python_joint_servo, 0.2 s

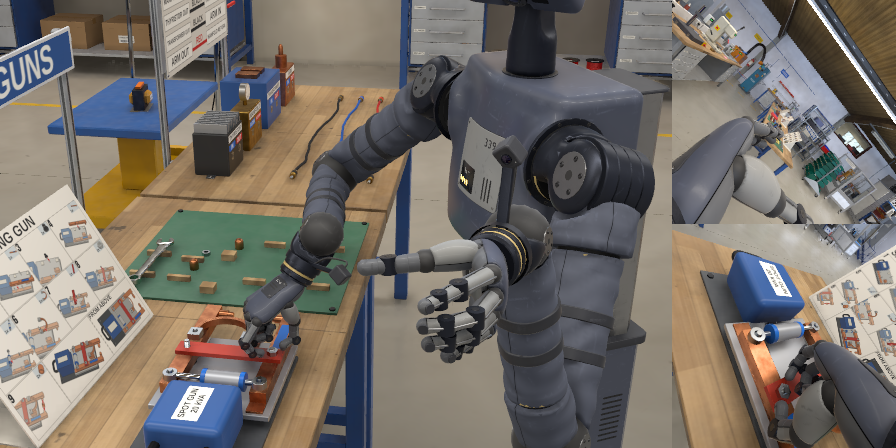R joints 30 45 -65 126 13 -76 63, 423 -130 55, 0 0 -100, 99 16 0, 15, tips 16 26 106, 17 69 108, 7 43 72, -10 40 63, -22 39 57. L joints 21 21 31 141 -6 -74 94, 462 489 501, 100 7 4, 8 -99 -11, 96, tips 15 12 123, 21 -106 124, 4 -106 125, -13 -107 122, -28 -104 102. Torso joints 774. Base. Camera 737 1124 872, -30 -86 -41, -95 33 -1
right.servo_j([0.516, 0.788, -1.128, 2.198, 0.223, -1.333, 1.095])
right.gripper.move(0.015)
right.move_thumb(0.016, 0.026, 0.106)
right.move_index(0.017, 0.069, 0.108)
right.move_middle(0.007, 0.043, 0.072)
right.move_ring(-0.010, 0.040, 0.063)
right.move_little(-0.022, 0.039, 0.057)
left.servo_j([0.359, 0.370, 0.533, 2.454, -0.104, -1.299, 1.639])
left.gripper.move(0.096)
left.move_thumb(0.015, 0.012, 0.123)
left.move_index(0.021, -0.106, 0.124)
left.move_middle(0.004, -0.106, 0.125)
left.move_ring(-0.013, -0.107, 0.122)
left.move_little(-0.028, -0.104, 0.102)
torso.move(0.774)
base.move(0.000, 0.000, 0.000)

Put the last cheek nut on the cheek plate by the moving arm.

right.servo_j([0.520, 0.788, -1.125, 2.204, 0.229, -1.341, 1.093])
right.move_thumb(0.017, 0.026, 0.106)
right.move_index(0.017, 0.068, 0.108)
right.move_middle(0.006, 0.043, 0.074)
right.move_ring(-0.010, 0.040, 0.064)
right.move_little(-0.021, 0.039, 0.059)
